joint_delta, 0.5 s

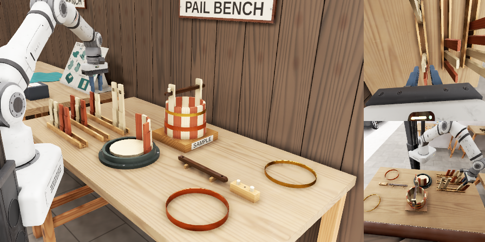R joints 15 50 67 0 62 -48, 715 -177 163, 0 0 -100, -54 84 0, 28. Torso joints 506. Base. Camera -790 -354 547, 93 -14 -35, -15 -99 1

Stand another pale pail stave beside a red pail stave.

R498512488498498484500 B500500500
